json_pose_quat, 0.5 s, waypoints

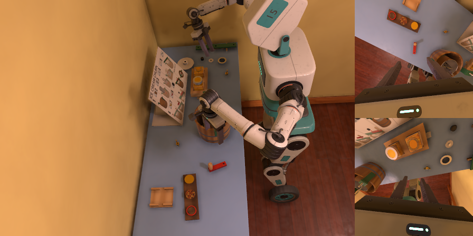R 386 -370 226, -28 31 -91, -55 -82 -11, 45. L 400 298 337, 0 0 -100, 54 -84 0, 90. Base. Camera 368 1120 1590, 13 -59 -79, -99 1 -16
{"right": {"position": [0.386, -0.370, 0.226], "rotation": [0.112, -0.938, 0.274, 0.182], "gripper": 0.045}, "left": {"position": [0.400, 0.298, 0.337], "rotation": [0.000, -0.960, -0.279, 0.001], "gripper": 0.090}, "base": [0.000, 0.000, 0.000]}

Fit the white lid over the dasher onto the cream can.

{"right": {"position": [0.386, -0.368, 0.226], "rotation": [0.111, -0.938, 0.274, 0.182]}, "left": {"position": [0.400, 0.300, 0.336]}, "base": [0.000, 0.000, -0.069]}
